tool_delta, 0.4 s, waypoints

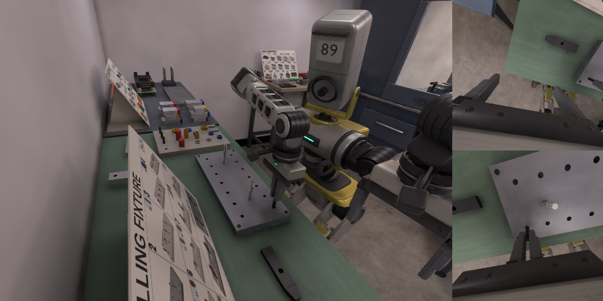R 162 399 464, 0 100 0, -38 0 92, 8. L 285 294 245, 0 100 0, -47 0 88, 110. Base. Camera 449, 3 50 87, 100 -6 0

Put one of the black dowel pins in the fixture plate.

R500500518500500500492 L500500500 B500500500
